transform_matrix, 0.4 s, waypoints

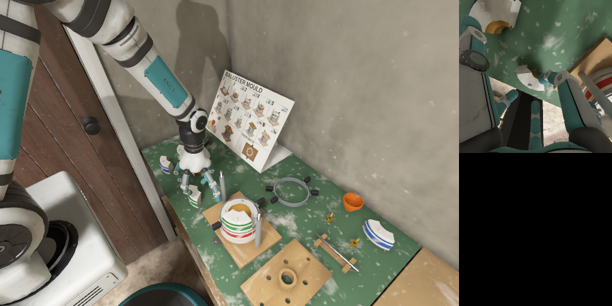R 452 82 80, -11 3 -99, -56 -83 4, 158, tips 0 -115 132, 21 -7 146, 63 87 136, -25 35 147, -41 -13 147. Base. Camera 207 -376 645, 50 56 -66, 71 -70 -6
matrix: 0.820 -0.562 -0.108 0.452 -0.563 -0.826 0.027 0.082 -0.104 0.039 -0.994 0.080; gripper: 0.158; thumb: 0.000 -0.115 0.132; index: 0.021 -0.007 0.146; middle: 0.063 0.087 0.136; ring: -0.025 0.035 0.147; little: -0.041 -0.013 0.147
base: 0.000 0.000 0.000

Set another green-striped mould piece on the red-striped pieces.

matrix: 0.821 -0.561 -0.105 0.451 -0.561 -0.827 0.028 0.083 -0.102 0.036 -0.994 0.075; gripper: 0.157; thumb: 0.000 -0.105 0.139; index: 0.021 -0.007 0.147; middle: 0.062 0.085 0.138; ring: -0.025 0.035 0.146; little: -0.040 -0.013 0.147
